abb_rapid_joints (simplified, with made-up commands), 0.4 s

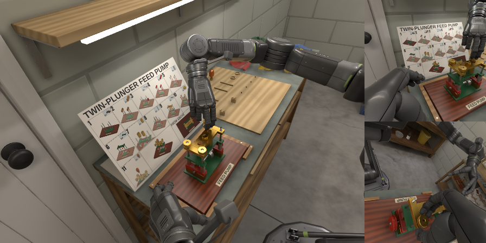R joints 102 34 -79 70 125 -94 -72, 527 -141 165, 0 1 -100, -42 91 1, 28, tips 15 26 124, 23 68 125, 7 68 125, -10 40 66, -21 39 60. L joints 82 60 -66 106 105 -45 20, 519 138 152, -13 -60 -79, -89 43 -18, 96, tips 15 12 123, 21 -106 124, 4 -106 125, -13 -107 122, -28 -104 102. Torso joints 194. Base. Camera 426 362 610, 26 -71 -65, -96 -28 -8
T_ROB_R: MoveAbsJ [102.4,34.0,-78.7,70.4,124.9,-93.8,-72.4], v10, fine, tool0;
T_ROB_R: g_MoveTo 27.6;
T_ROB_R: Set_thumb [14.7,25.6,124.4];
T_ROB_R: Set_index [23.4,67.9,125.3];
T_ROB_R: Set_middle [6.7,68.4,125.3];
T_ROB_R: Set_ring [-9.7,40.0,65.7];
T_ROB_R: Set_little [-21.0,39.1,59.8];
T_ROB_L: MoveAbsJ [82.0,60.2,-66.3,105.5,104.7,-45.3,20.2], v10, fine, tool0;
T_ROB_L: g_MoveTo 96.0;
T_ROB_L: Set_thumb [15.1,12.0,123.1];
T_ROB_L: Set_index [21.1,-105.7,124.2];
T_ROB_L: Set_middle [4.0,-106.2,125.3];
T_ROB_L: Set_ring [-12.5,-106.9,121.5];
T_ROB_L: Set_little [-28.1,-104.4,102.2];
Set_torso [193.6];
Set_base [0.0,0.0,0.0];

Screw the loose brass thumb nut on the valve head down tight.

T_ROB_R: MoveAbsJ [102.6,34.1,-78.6,70.6,124.9,-93.6,-71.6], v10, fine, tool0;
T_ROB_R: g_MoveTo 18.0;
T_ROB_R: Set_thumb [14.7,30.8,124.4];
T_ROB_R: Set_index [23.4,63.9,125.3];
T_ROB_R: Set_middle [6.6,64.4,125.3];
T_ROB_R: Set_ring [-9.7,40.0,65.1];
T_ROB_R: Set_little [-21.6,39.1,59.1];
Set_base [0.1,0.1,0.0];
